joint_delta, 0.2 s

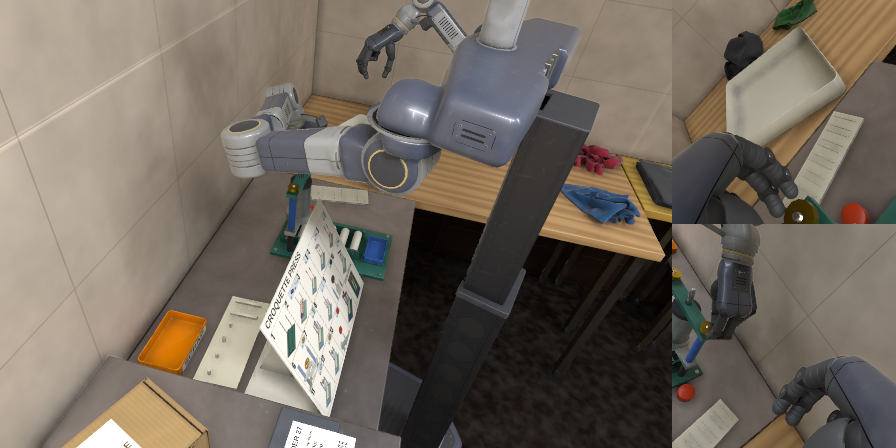R joints 82 72 -54 90 96 -97 -39, 422 -403 1238, 0 0 -100, 71 71 0, 42, tips 15 18 125, 24 76 125, 7 75 125, -10 41 66, -22 39 59. L joints 1 73 -89 62 96 -51 -37, 481 -157 1050, 0 -1 -100, 0 100 -1, 12, tips 7 -37 120, 23 -68 125, 6 -60 123, -10 -43 56, -22 -42 51. Torso joints 756. Base. Camera -120 824 1744, 34 -70 -63, -85 -51 10

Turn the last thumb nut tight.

R497501499495499501498501t500500500i500500501m500500500r500500500l500500500 L498496497497502496499517t509513504i500495501m500495501r500500500l501500500 B500500500
